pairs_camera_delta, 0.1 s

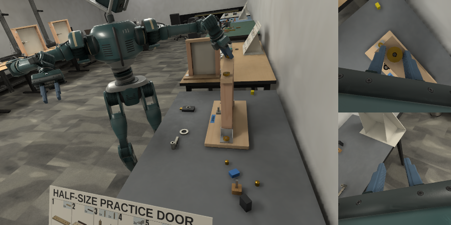R -461 -57 793, 38 83 -41, -92 29 -26, 38. L 321 -306 1082, 60 61 52, 32 41 -85, 36. Base. Camera 1378, -14 -87 -48

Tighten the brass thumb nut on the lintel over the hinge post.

R: position x=+0 y=+0 z=+0 | L: position x=+0 y=+0 z=+1 rotation rx=+0.8 ry=+4.8 rz=+2.6 grip=-13 | base forward=+0 left=+0 turn_left=+0.0
